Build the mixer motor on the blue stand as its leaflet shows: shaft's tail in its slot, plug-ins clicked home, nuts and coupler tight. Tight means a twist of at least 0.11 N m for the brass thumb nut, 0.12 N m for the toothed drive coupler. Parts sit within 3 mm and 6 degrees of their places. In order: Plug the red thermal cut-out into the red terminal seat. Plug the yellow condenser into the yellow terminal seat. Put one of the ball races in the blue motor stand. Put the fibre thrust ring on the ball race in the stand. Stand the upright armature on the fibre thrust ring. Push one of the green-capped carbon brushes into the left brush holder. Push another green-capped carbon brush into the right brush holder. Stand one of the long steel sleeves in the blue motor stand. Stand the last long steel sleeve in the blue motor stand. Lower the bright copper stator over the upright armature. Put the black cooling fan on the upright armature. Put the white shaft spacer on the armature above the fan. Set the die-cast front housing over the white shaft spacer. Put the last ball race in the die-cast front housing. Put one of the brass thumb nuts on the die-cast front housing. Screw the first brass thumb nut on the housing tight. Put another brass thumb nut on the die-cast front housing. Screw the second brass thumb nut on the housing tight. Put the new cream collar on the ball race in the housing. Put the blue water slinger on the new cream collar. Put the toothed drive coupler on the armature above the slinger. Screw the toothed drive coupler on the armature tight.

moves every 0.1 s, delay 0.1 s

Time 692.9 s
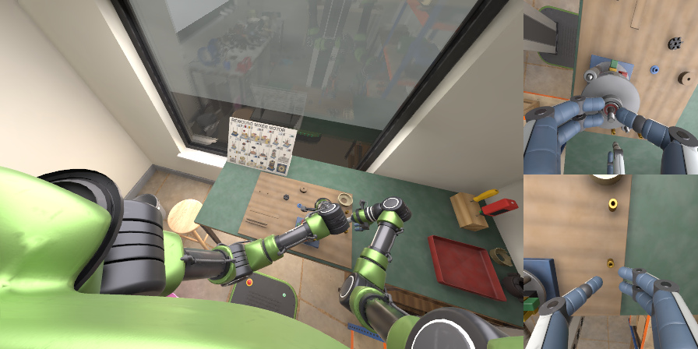C555 R608709319503600500598497482022t500480645i512519647m488518647e569654248 L557688319500600503518497598015t500516629i512483631m488484632e475653271

Lt500505500
hold
Lt500501501
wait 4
L499497499
L499493499
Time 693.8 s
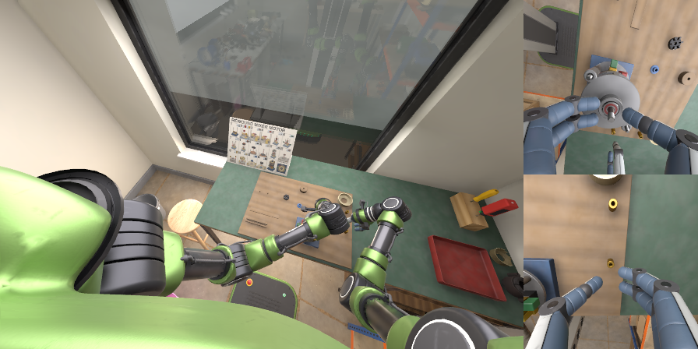C555 R608709319503600500598497482022t500480645i512519647m488518647e569654248 L557687319500600503518497598027t500523630i512478631m488478631e475653271

L499486499
L498480499
L498480499
hold
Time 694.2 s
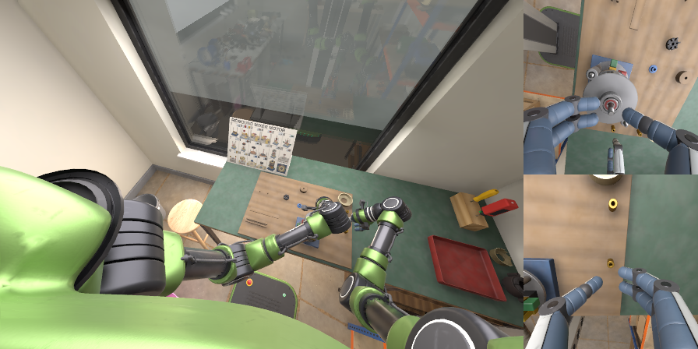C555 R608709319503600500598497482022t500480645i512519647m488518647e569654248 L557684319500600503518497598027t500523630i512478631m488478631e476652271

L499494499
hold
hold
hold
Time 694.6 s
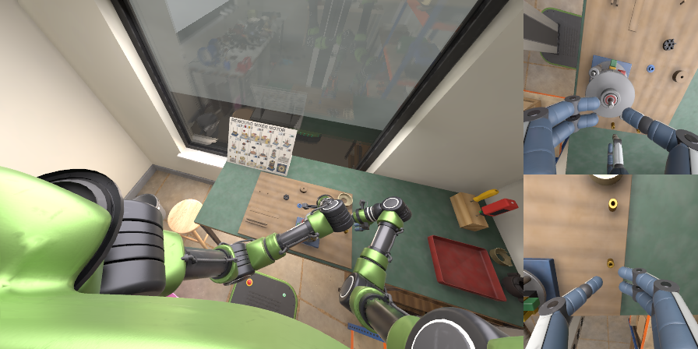C555 R608709319503600500598497482022t500480645i512519647m488518647e569654248 L557680319500600503518497598027t500523630i512478631m488478631e476652271

L493496510t500504500i500496500m500497500
L487492522m500496500
L480492537499500500500
L475495547
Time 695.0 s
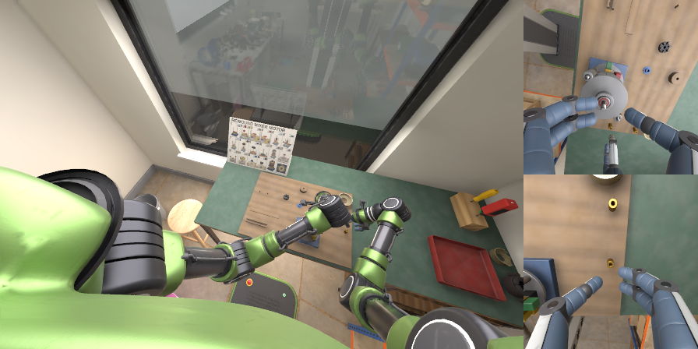C555 R608709319503600500598497482022t500480645i512519647m488518647e569654248 L555679324500600503518497598034t500526630i512475631m488475631e476652273

L471502554499500500500
L470509555499500500500
L471517555499500500500
L472522553499500500500
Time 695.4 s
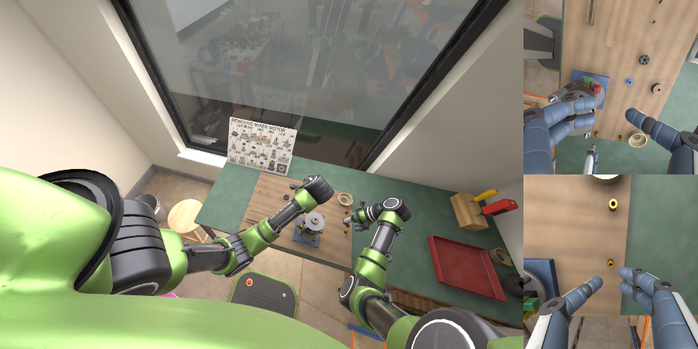C555 R608709319503600500598497482022t500480645i512519647m488518647e569654248 L546680342500600501518499598035t500527630i512475631m488474631e474652278

L473528551499500500500
L473533548499500500500
L475538546499500500500
R499501499 L476540543499500499500
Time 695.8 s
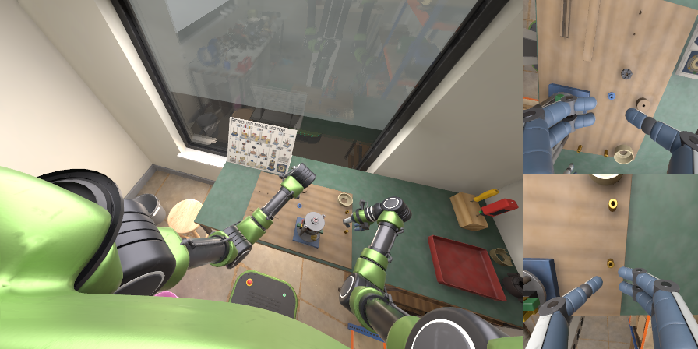C555 R608709319503600500598497482022t500480645i512519647m488518647e569654248 L537691360499600499518501598035t500527630i512474631m488474631e473651284

R499510500500500497500 L479540539499500499500
R499521500499500495500 L481538533
R498526500499500494500 L486532525500500500500
R498525499499500495500 L490525517
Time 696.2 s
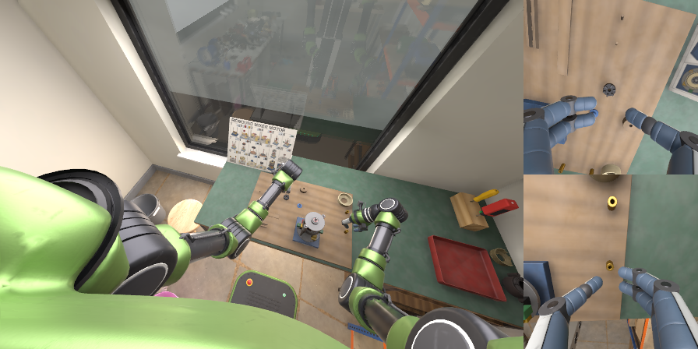C555 R608714319507600499598493482022t500480645i512519647m488518647e569654247 L531704373500600497518503598035t500527630i512474631m488474631e472649290

R498516499 L494514510
R499508499
L498501500
hold
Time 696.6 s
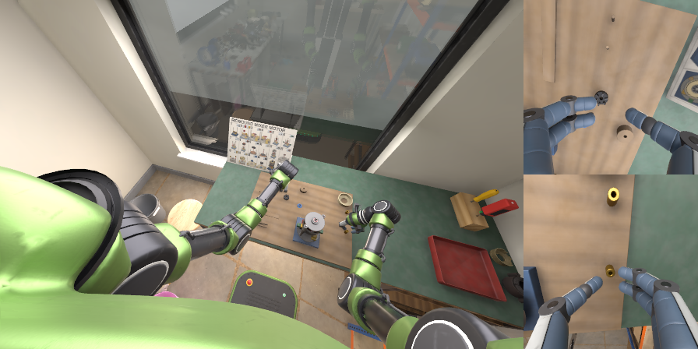C555 R608719319510599498598490482022t500480645i512519647m488518647e568654247 L529709377500600497518503598035t500527630i512474631m488474631e473648293

hold
hold
R499505499
R499511499
R499516499
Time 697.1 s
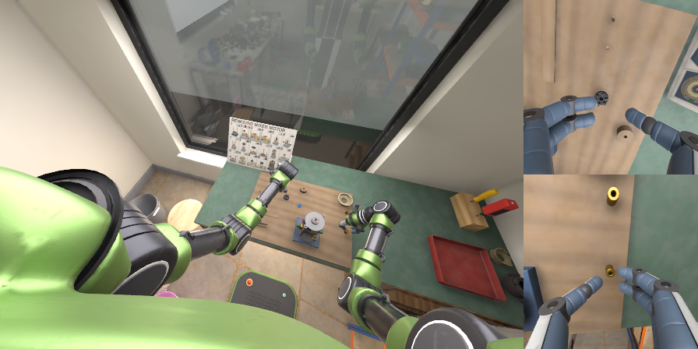C555 R608720319510599498598490482022t500480645i512519647m488518647e568654247 L529710377500600497518503598035t500527630i512474631m488474631e473648293

R499516499
R499513500
R499510500
R499506499
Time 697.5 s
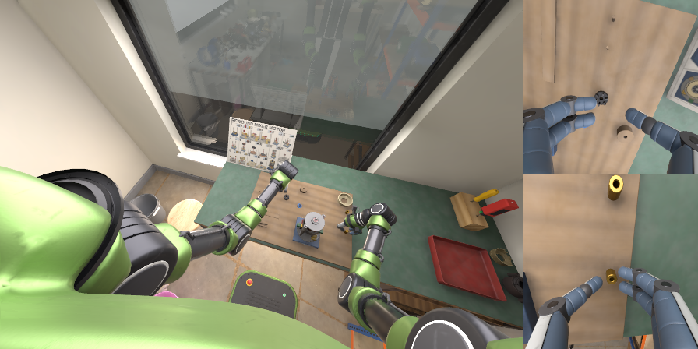C555 R608726319510599498598490482022t500480645i512519647m488518647e568654248 L529710377500600497518503598035t500527630i512474631m488474631e473648293

R499504499
R499502499
hold
hold
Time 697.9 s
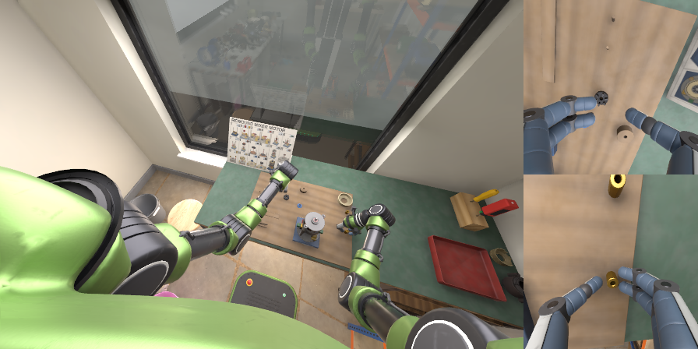C555 R608728319510599498598490482022t500480645i512519647m488518647e568654248 L529710377500600497518503598035t500527630i512474631m488474631e473648293

hold
Rt500504500i500495500m500495500
hold
Rt500504500i500495500m500494500
Rt500504500i500495500m500494500
